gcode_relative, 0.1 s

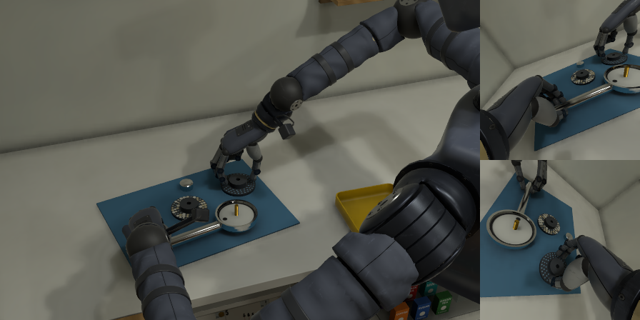R 572 -82 32, 0 0 -100, 72 70 0, 49, tips 15 15 124, 24 79 125, 6 79 126, -10 40 66, -21 39 60. L 568 169 25, 8 -42 -91, -87 41 -26, 13, tips 15 -31 124, 22 -58 125, 4 -60 124, -12 -60 121, -28 -56 109. Base. Camera -128 863 926, 48 -65 -58, -80 -60 0

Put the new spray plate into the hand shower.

T1 G91 G1 X-0.3 Y-0.1 Z-1.5 A0.0 B0.0 C0.0 S48.9
T2 G91 G1 X0.0 Y0.0 Z0.0 A0.0 B0.0 C0.0 S0.1
